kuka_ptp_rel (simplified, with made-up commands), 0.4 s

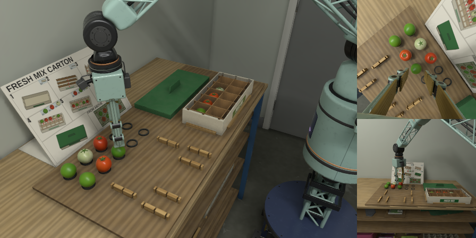R joints -43 49 80 0 52 -1, 692 625 107, -1 -1 -100, 71 -71 0, 58. Torso joints 147. Base. Camera 161 1184 695, 39 -72 -58, -88 -48 1

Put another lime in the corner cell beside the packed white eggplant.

PTP_REL {A1 -0.18, A2 0.93, A3 -0.73, A4 -0.27, A5 0.08, A6 0.41}
